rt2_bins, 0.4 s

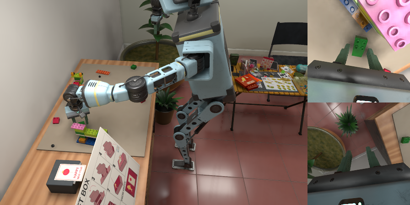R 338 -297 202, 0 0 -100, 19 98 0, 39. L 599 525 38, 0 0 -100, 85 53 0, 48. Base. Camera 77 1271 963, 13 -72 -68, -98 -18 1

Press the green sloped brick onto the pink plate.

0 128 128 128 128 128 128 164 129 128 121 128 128 128 145 128 128 128
